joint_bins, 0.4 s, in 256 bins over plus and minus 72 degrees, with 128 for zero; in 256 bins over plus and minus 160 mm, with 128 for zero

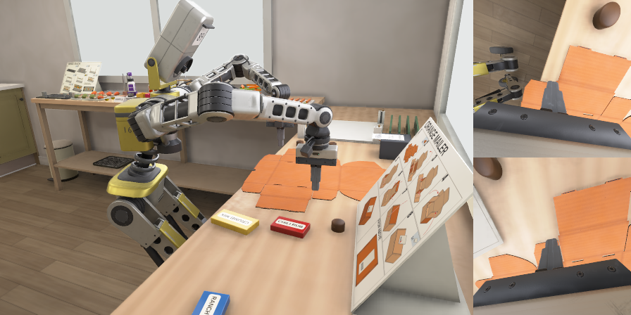R joints 112 33 -125 72 -65 75 -49, 547 -247 50, 0 0 -100, -98 20 0, 0. L joints 120 37 -126 102 -69 70 -48, 448 183 50, 0 0 -100, 98 -19 0, 0. Torso joints 283. Base. Camera 443 -1181 466, -12 94 -33, 99 12 -4

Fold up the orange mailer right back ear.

119 128 132 128 121 124 130 1 117 131 131 130 117 124 133 1 128 128 128 128
